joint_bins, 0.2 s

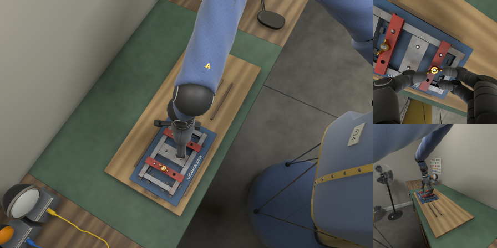R joints 122 14 -115 118 -65 17 -90, 623 38 72, 6 -5 -100, 20 -98 6, 27, tips 0 -28 159, 15 24 161, -15 19 159. Torso joints 544. Base. Camera 470 322 992, 16 -33 -93, -95 -32 -5

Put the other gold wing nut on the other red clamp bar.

127 130 129 126 129 132 125 54 128 125 128 128 131 128 128 131 128 128 128 128 128
